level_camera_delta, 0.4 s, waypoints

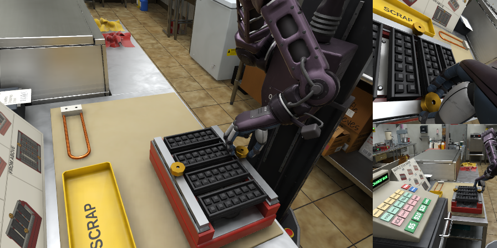R 165 369 413, 1 100 0, -97 1 23, 28, tips 13 19 104, 20 60 106, 5 58 105, -8 33 55, -18 33 50. Base. Camera 484, 7 60 80, 99 -11 0

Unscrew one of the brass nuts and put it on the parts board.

R501500500500457500493t500503500i499494499m500498500r500500500l501500499 B500500500
